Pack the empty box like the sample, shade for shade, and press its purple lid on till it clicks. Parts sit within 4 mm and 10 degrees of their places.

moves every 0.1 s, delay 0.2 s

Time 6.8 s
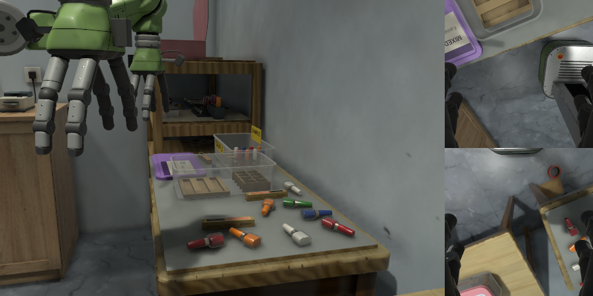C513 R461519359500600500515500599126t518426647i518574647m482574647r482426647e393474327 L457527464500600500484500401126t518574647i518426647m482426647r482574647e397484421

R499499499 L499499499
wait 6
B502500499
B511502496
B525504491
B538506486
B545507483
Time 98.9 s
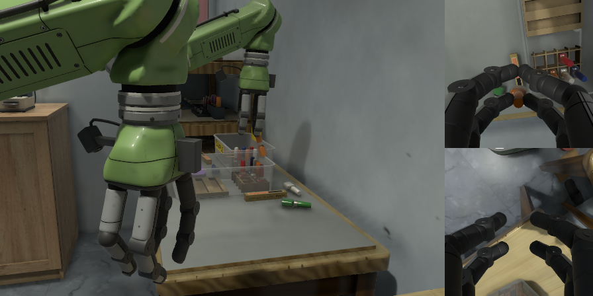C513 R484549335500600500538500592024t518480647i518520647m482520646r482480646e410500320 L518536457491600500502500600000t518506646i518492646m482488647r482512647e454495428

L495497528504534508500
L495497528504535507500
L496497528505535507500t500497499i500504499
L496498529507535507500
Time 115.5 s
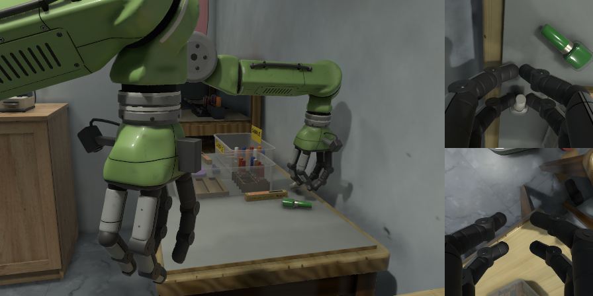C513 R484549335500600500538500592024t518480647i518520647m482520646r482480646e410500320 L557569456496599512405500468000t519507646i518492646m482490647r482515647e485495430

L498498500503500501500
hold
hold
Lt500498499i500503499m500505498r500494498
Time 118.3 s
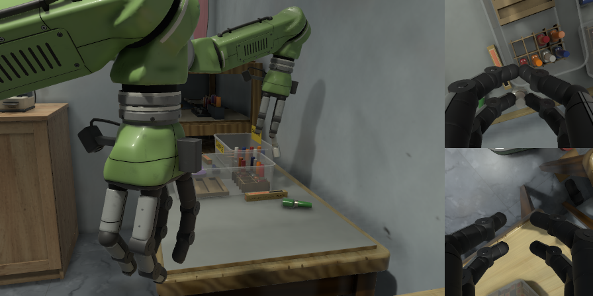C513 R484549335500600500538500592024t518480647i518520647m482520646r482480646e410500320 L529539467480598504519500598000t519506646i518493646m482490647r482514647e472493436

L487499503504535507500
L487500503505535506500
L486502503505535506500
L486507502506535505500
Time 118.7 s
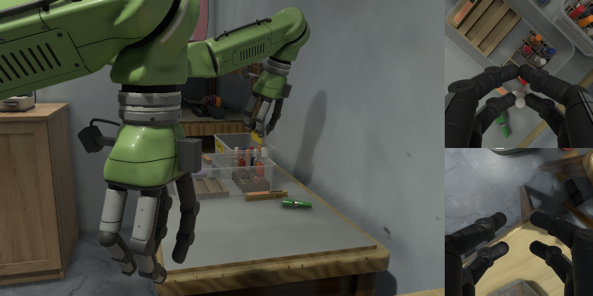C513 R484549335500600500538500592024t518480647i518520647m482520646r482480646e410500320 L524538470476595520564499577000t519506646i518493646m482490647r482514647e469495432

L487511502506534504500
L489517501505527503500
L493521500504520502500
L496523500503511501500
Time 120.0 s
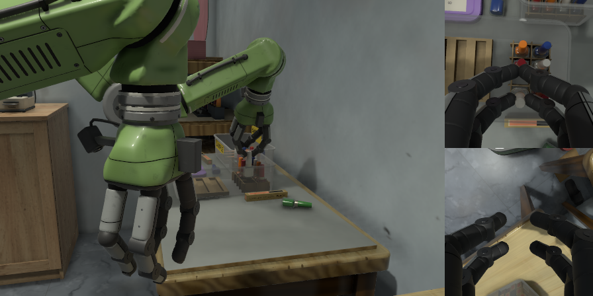C513 R484549335500600500538500592024t518480647i518520647m482520646r482480646e410500320 L518551472489590543597500525000t519506646i518493646m482490647r482514647e454518424

L499507500
L497509499501500497500
L497510498501500496500
L496511498501500497500
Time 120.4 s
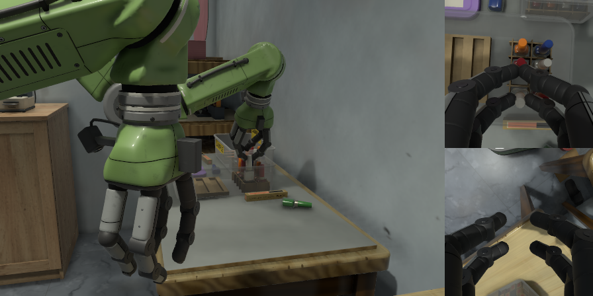C513 R484549335500600500538500592024t518480647i518520647m482520646r482480646e410500320 L519554473489590541597500526000t519506646i518493646m482490647r482514647e454518425

L497509499501500498500
L498506499
L499503499500500499500
hold
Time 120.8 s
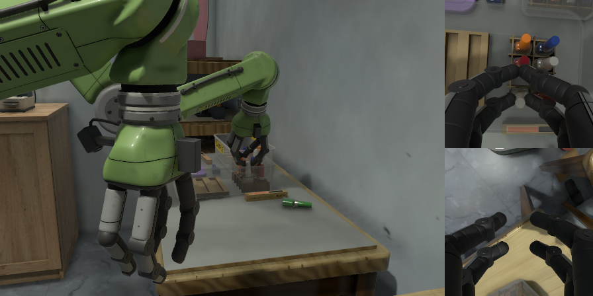C513 R484549335500600500538500592024t518480647i518520647m482520646r482480646e410500320 L518559472493590542596495526000t519506646i518493646m482490647r482514647e451520423

hold
L499499500
hold
hold
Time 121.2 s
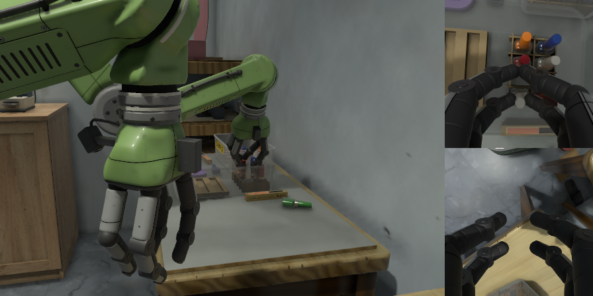C513 R484549335500600500538500592024t518480647i518520647m482520646r482480646e410500320 L518560472494590542596495526000t519506646i518493646m482490647r482514647e450521423

hold
Li500503499
L499500499t500502500i500499500m500502499r500496499
Lt500507500i500494500m500497499r500500499
L499499499t500510501i500491501m500494500r500502500
L499497499m500494500
Lm500495500r500502500
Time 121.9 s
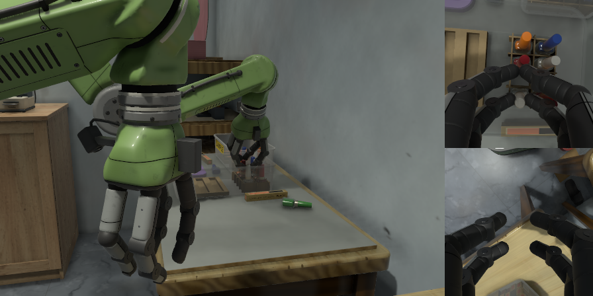C513 R484549335500600500538500592024t518480647i518520647m482520646r482480646e410500320 L518560472494590542596495526003t519510646i518490646m482488647r482514647e450521423

L499498500m500498500
hold
Li500499500
hold
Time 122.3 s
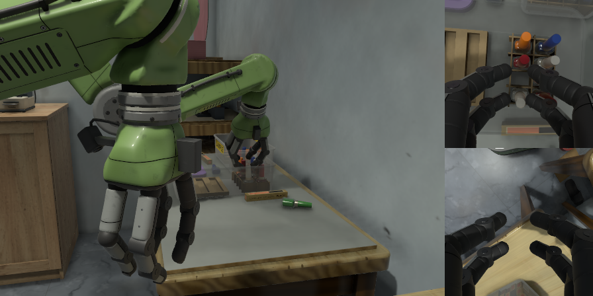C513 R484549335500600500538500592024t518480647i518520647m482520646r482480646e410500320 L518560472494590542596495526016t519516647i518484647m482483647r482516647e450520423

hold
hold
hold
L498489498t500501500i500499500m500499500r500501500
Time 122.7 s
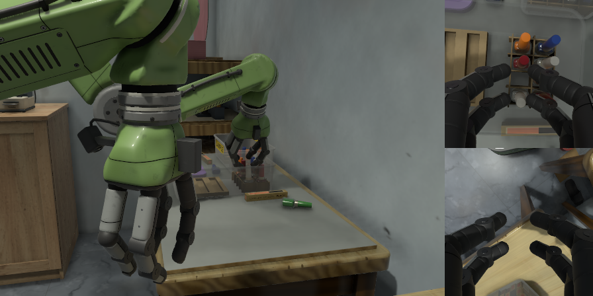C513 R484549335500600500538500592024t518480647i518520647m482520646r482480646e410500320 L518560472494590542596495526017t519516647i518484647m482483647r482517647e450520423

L498480497500499500500t500507500i500493500m500494500r500507500
L500479496499491499500t500512500i500488500m500488500r500512500
L502485494497481499500t500516500i500484500m500484500r500516500
L503491493496472499500t500517500i500482500m500482500r500518500
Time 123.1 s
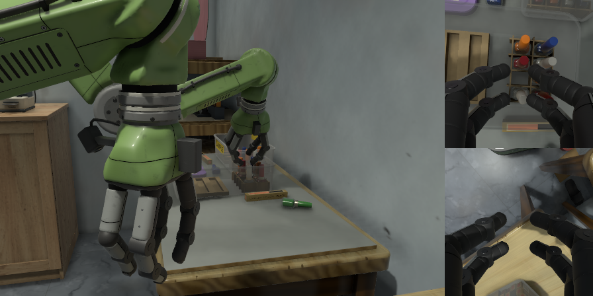C513 R484549335500600500538500592024t518480647i518520647m482520646r482480646e410500320 L518556472494590542596495527020t519518647i518482647m482482647r482518647e450520423

L502495493496466498500t500518500i500481500m500481500r500519500
L502497493496463497500t500518500i500481500m500481500r500519500
L501498493496463496500t500518500i500480500m500481500r500519500
L501498492496463496500t500518499i500481499m500481499r500519499
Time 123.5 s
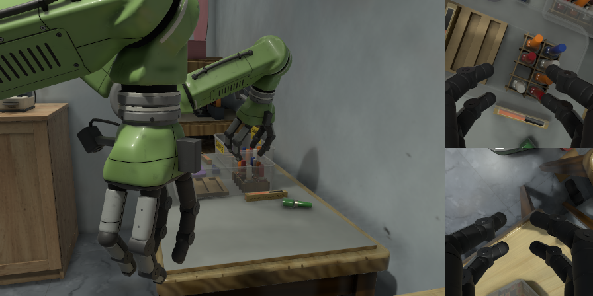C513 R484549335500600500538500592024t518480647i518520647m482520646r482480646e410500320 L518552469482593533581495559059t519538647i518463647m482463647r482537647e459514426

L501499492497462495500t500517499i500482499m500482499r500518499
L501499492498462495500
L502500491498463495500r500507500
L502499491498463495500
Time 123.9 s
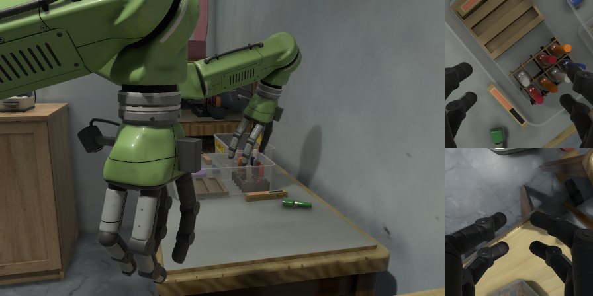C513 R484549335500600500538500592024t518480647i518520647m482520646r482480646e410500320 L519552466473595516539496592105t519561647i518440647m482440647r482560647e464504430

L503499491499463494500i500499500m500499500
L503500491501463494500
L503500491501464495500
L504499491501463495500
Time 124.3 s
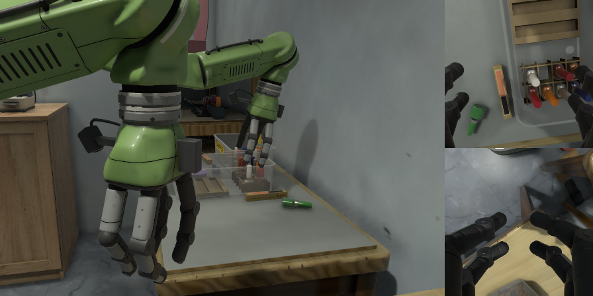C513 R484549335500600500538500592024t518480647i518520647m482520646r482480646e410500320 L520552462477597499486497599117t519567646i518434646m482434646r482567647e464498432

L506500491502463495500
L506500492503463496500
L506500492504464496500
L507500492504464496500
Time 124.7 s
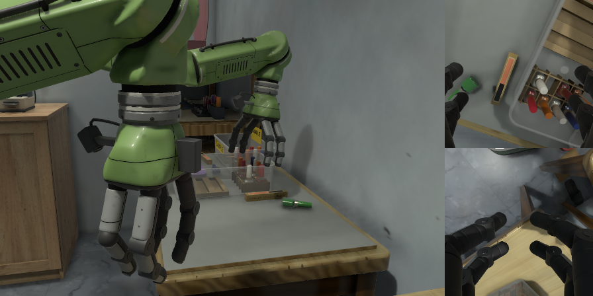C513 R484549335500600500538500592024t518480647i518520647m482520646r482480646e410500320 L523552458486599491437498578118t519567646i518433646m482433646r482567647e461497432

L508501492504464497500
L509502492504463498500
L509503493505463498500
L509505494505463499500
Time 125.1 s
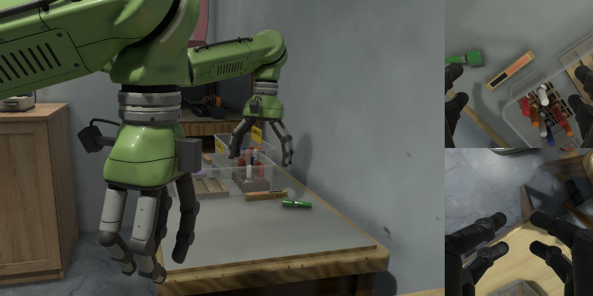C513 R484549335500600500538500592024t518480647i518520647m482520646r482480646e410500320 L527553454497600493404499529118t519567646i518433646m482433646r482567647e458497429

L508508495505465500500
L506517496504476500500
L504526496502489499500
L501526498
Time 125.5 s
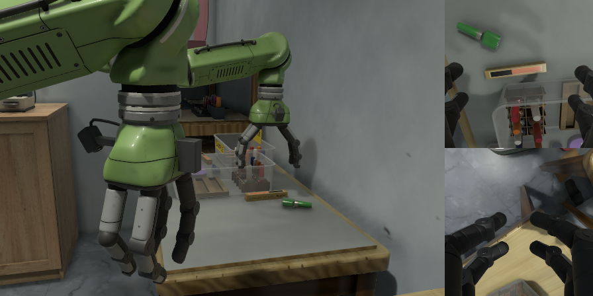C513 R484549335500600500538500592024t518480647i518520647m482520646r482480646e410500320 L530555452500600498401499483118t519567646i518433646m482433646r482567647e458496427

L500519499
L499509499500500500500
hold
L499499500
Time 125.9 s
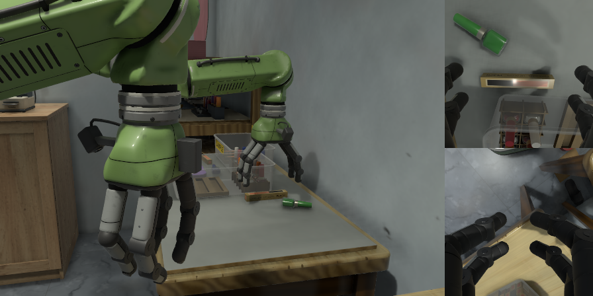C513 R484549335500600500538500592024t518480647i518520647m482520646r482480646e410500320 L532566451500600500404500473118t519567646i518433646m482433646r482567647e458500427

hold
L499500500
L500504500
L500510500
L500515500
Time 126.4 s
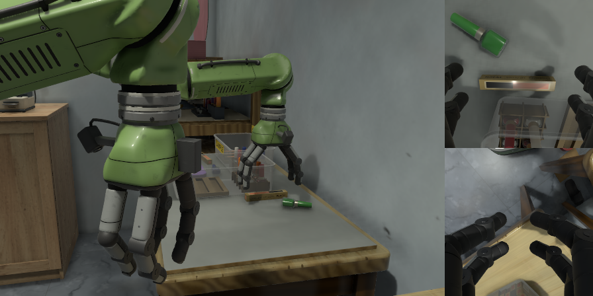C513 R484549335500600500538500592024t518480647i518520647m482520646r482480646e410500320 L532567451500600500404500473118t519567646i518433646m482433646r482567647e459500427

L500517500
L499515500
L499513500
L499509500
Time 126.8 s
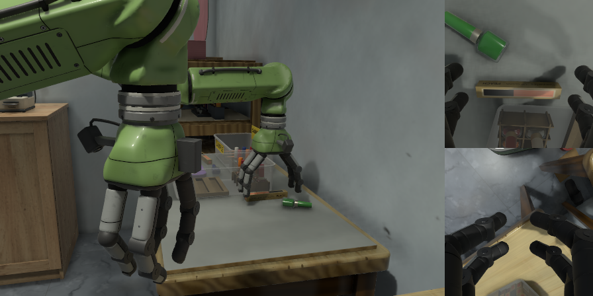C513 R484549335500600500538500592024t518480647i518520647m482520646r482480646e410500320 L532572452500600500404500473118t519567646i518433646m482433646r482567647e459502427

L499505500
L499501499
L499500499
hold
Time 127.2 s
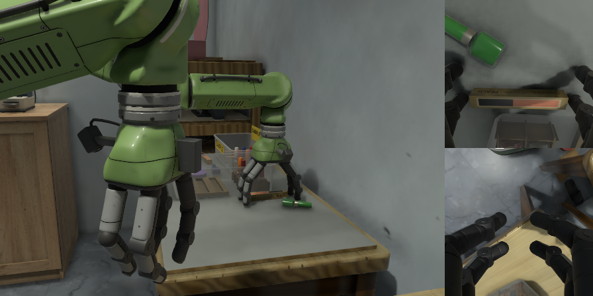C513 R484549335500600500538500592024t518480647i518520647m482520646r482480646e410500320 L532577452500600500404500473118t519567646i518433646m482433646r482567647e460503427

hold
Lt500496500i500503500m500503500r500498500
L499499499501500499500t500494500i500506500m500506500r500495500
hold
Li500505500m500505500r500496500
Lt500498500i500503500r500496500
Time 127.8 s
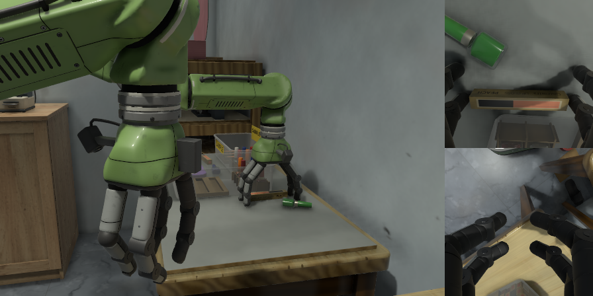C513 R484549335500600500538500592024t518480647i518520647m482520646r482480646e410500320 L532577452500600500404500473111t519563646i518436647m482436646r482565647e459503427

Lm500501500r500501500
Lm500502500r500499500
L499497500t500499501i500507501m500508501r500493501
L499490500t500497502i500510502m500511502r500489502
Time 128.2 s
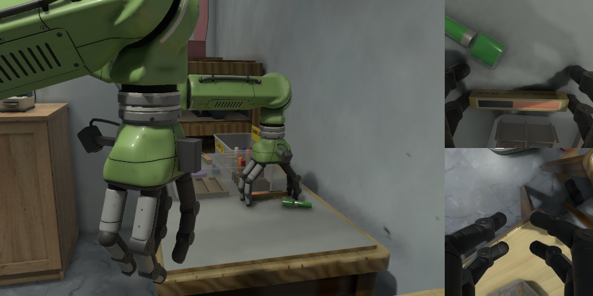C513 R484549335500600500538500592024t518480647i518520647m482520646r482480646e410500320 L532577452501600501404501473103t519560646i518441646m482439646r482562646e459503427

L497481498t500495501i500511501m500512501r500488501
L492474490
L484473481
L475482470499500501500t500503499i500490499m500501500r500497500
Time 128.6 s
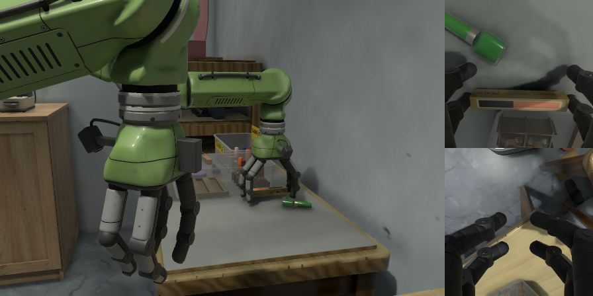C513 R484549335500600500538500592024t518480647i518520647m482520646r482480646e410500320 L532573452501600501404501473092t519557648i518449648m482440646r482562647e458502427

L469495463t500504499r500496500
L472511467m500502501
L481521477r500495501
L490523489m500504501r500495501
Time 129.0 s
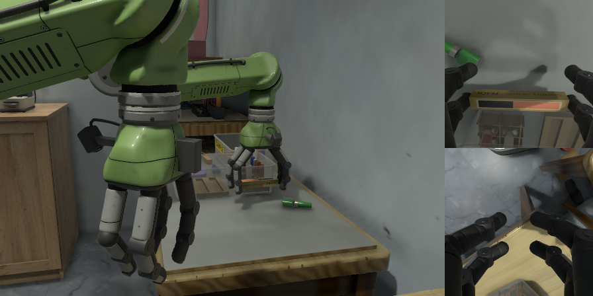C513 R484549335500600500538500592024t518480647i518520647m482520646r482480646e410500320 L522566441501600500404501473096t519557647i518445647m482439646r482562646e447502421

L497519496m500505501r500494501
L499513499m500506501
L499507500r500494501
L498502500m500507501r500493501
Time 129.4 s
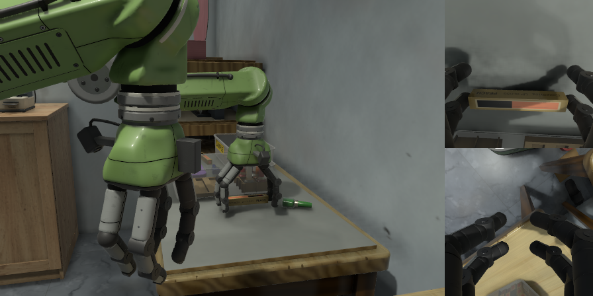C513 R484549335500600500538500592024t518480647i518520647m482520646r482480646e410500320 L517575435500600500404500473101t519558647i518442647m482438646r482561646e442505419

Lm500508501
L499499499
Lm500509501r500492502
hold
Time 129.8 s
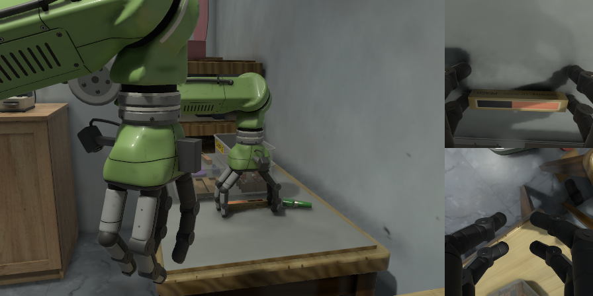C513 R484549335500600500538500592024t518480647i518520647m482520646r482480646e410500320 L517577435500600500404500473101t519558647i518442647m482439646r482561646e442506419

Lm500509501r500491502
Lt500506500i500493500m500502502r500498502
Lt500509500i500491500m500499502r500501502
Lm500498502r500502502
Lm500498502r500502501
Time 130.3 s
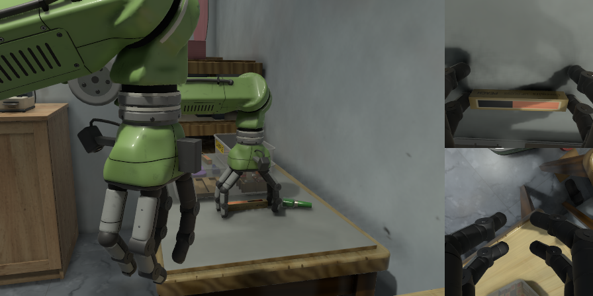C513 R484549335500600500538500592024t518480647i518520647m482520646r482480646e410500320 L517577435500600500404500473111t519564647i518436647m482438647r482562647e442506419

Lm500497500r500503500
Lm500497499r500503499
L499498500m500497498r500503498
L499495500
L499491500
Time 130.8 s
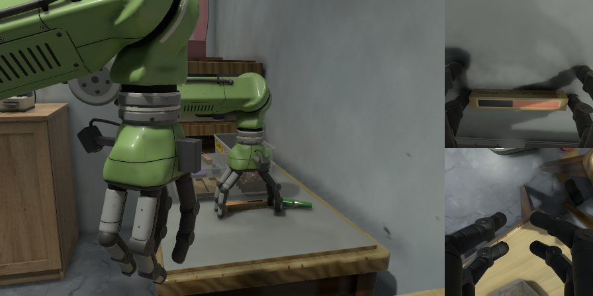C513 R484549335500600500538500592024t518480647i518520647m482520646r482480646e410500320 L517577435500600500404500473119t519568647i518433647m482435648r482565648e442506419

L499488500
L499489499
hold
hold
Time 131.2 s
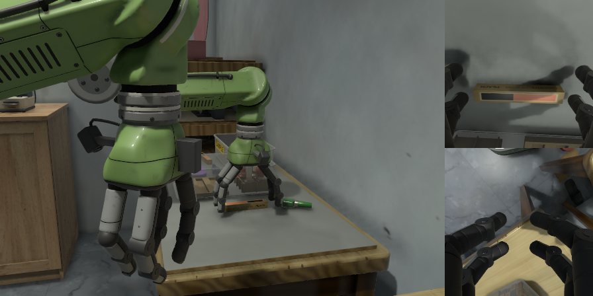C513 R484549335500600500538500592024t518480647i518520647m482520646r482480646e410500320 L517573435500600500404500473119t519568647i518433647m482433646r482567646e442505419

hold
hold
L499499500
hold
L499499501
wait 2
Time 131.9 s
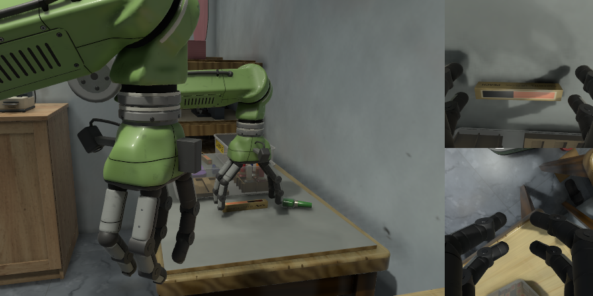C513 R484549335500600500538500592024t518480647i518520647m482520646r482480646e410500320 L517572435500600500404500473119t519568647i518433647m482433646r482567646e442504419

hold
L499495499500501500500t500493500i500505500m500506500r500494500
L499491499500502500500t500488500i500511500m500512500r500488500
L498491499500507500500t500488500i500512500m500512500r500488500
L497494499500513500500t500492500i500511500m500512500r500488500
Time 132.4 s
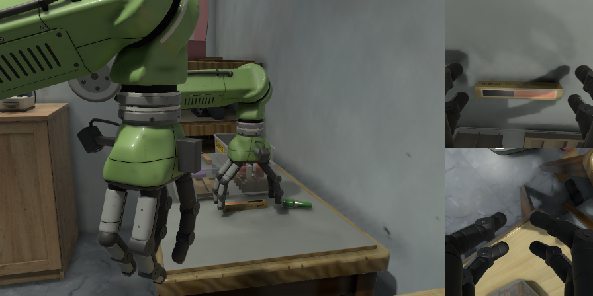C513 R484549335500600500538500592024t518480647i518520647m482520646r482480646e410500320 L517572436500600500404500474117t519566647i518434647m482434647r482566647e442504419

L497496499500517500500t500495500i500511500m500512500r500488500
L496496500500519500500t500496500i500512500m500512500r500488500
L496496500500520500500t500495500i500511500m500512500r500488500
L496496500500520500500t500493500i500512500m500512500r500488500
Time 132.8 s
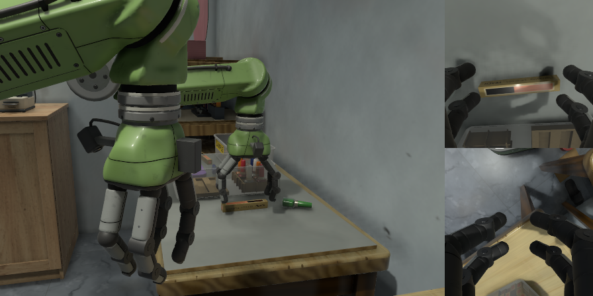C513 R484549335500600500538500592024t518480647i518520647m482520646r482480646e410500320 L517569435500600500401500489090t519554647i518448647m482449647r482551646e441504419

L496496500500520500500t500492500i500512500m500512500r500488500
L496497500500520500500t500491500i500512500m500512500r500488500
L496497500500520500500t500491500i500512500m500512500r500488500
L496497501500520500500t500489500i500512500m500512500r500488500
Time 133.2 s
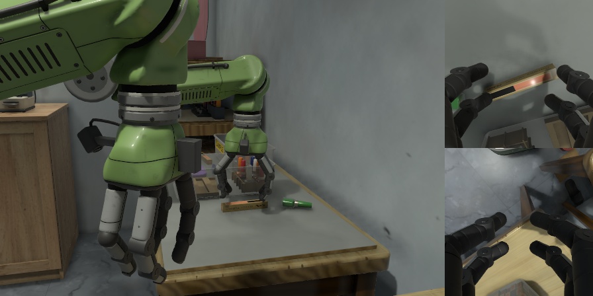C513 R484549335500600500538500592024t518480647i518520647m482520646r482480646e410500320 L515568436500600500402500518069t519546647i518461647m482463647r482537647e440504419

L497496501500520500500t500488500i500512500m500510500r500490500e499505500
L497496501500520500500t500488500i500506500m500505500r500495500
L497497501500520500500t500488500i500505500m500503500r500497500
L497497502500520500500t500498499i500504499m500504499r500496499
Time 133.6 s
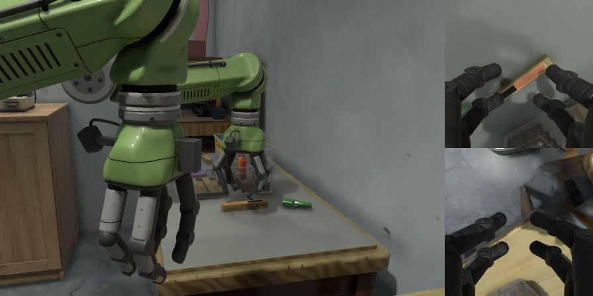C513 R484549335500600500538500592024t518480647i518520647m482520646r482480646e410500320 L514567436500600500411500546042t519534647i518475647m482477647r482523647e439505418

L497497502500520500500t500496498i500510497m500510497r500490497
L497496502500520500500t500496500i500501500m500501500r500499500
L497497502500520500500t500496500i500503500m500502500r500498500
L498497502500520500500t500495499i500505499m500504499r500497499
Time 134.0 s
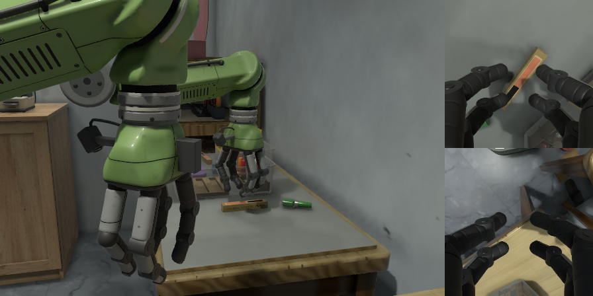C513 R484549335500600500538500592024t518480647i518520647m482520646r482480646e410501320 L513566437500600500428500570027t519525646i518482646m482482646r482518646e438506419

L499497503500520500500t500499501i500497501m500497501r500503501
L500498503500520500500t500499501
L500500502500517500500i500494501
L500500502500514500500
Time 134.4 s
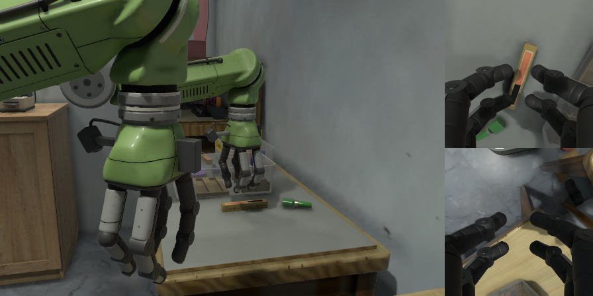C513 R484549335500600500538500592024t518480647i518520647m482520646r482480646e410501320 L513565438500600500452500588018t519520645i518486645m482485645r482515645e438507419

L500501501500510500500
L499502501500507500500
hold
hold
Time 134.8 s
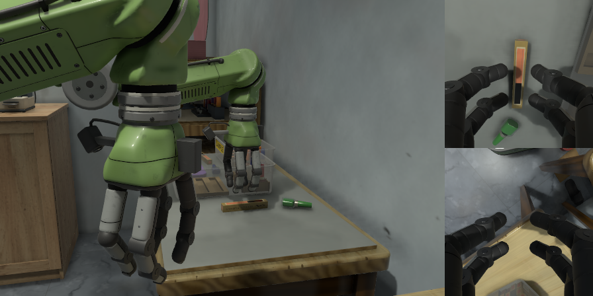C513 R484549335500600500538500592024t518480647i518520647m482520646r482480646e410501320 L513565439500600499471500596023t519520647i518480646m482481647r482519647e439508419

hold
L503504500
L506509501501499499500
L506513502
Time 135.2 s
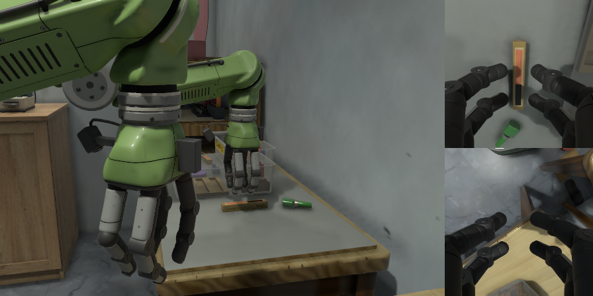C513 R484549335500600500538500592024t518480647i518520647m482520646r482480646e410501320 L513566439499600499474500597024t519520647i518480646m482481647r482519647e440508419

L504516501
L502515501
L501513500
L500509500
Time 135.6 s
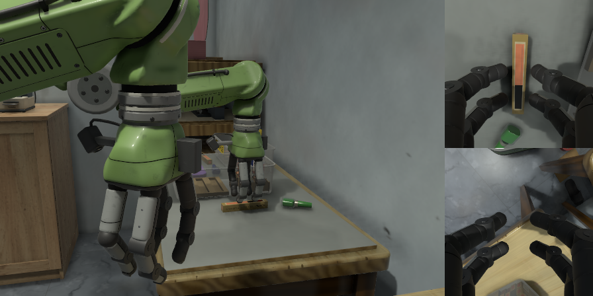C513 R484549335500600500538500592024t518480647i518520647m482520646r482480646e410501320 L516572440500600500473500596024t519520647i518480646m482481647r482519647e441510420

L499506499
hold
hold
hold
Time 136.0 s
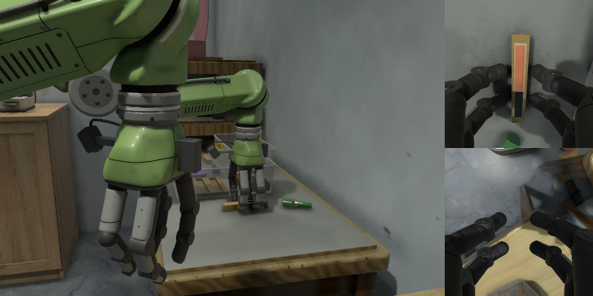C513 R484549335500600500538500592024t518480647i518520647m482520646r482480646e410501320 L516576440500600500473500596024t519520647i518480646m482481647r482519647e441511420

Lt500495500i500505500m500505500r500495500
hold
Lt500494500m500505500r500495500
Lt500496500i500505500m500505500r500495500
Lt500497499i500504499m500504499r500496499
